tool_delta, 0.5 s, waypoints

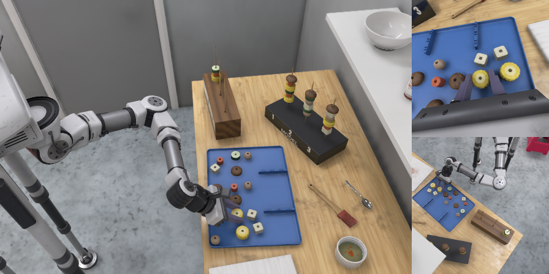R 43 1020 595, 70 71 11, 16 0 -99, 36. Base. Camera 1044, -4 74 67, 100 5 0

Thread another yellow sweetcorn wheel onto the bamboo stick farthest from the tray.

R500500500500500500493 B500500500
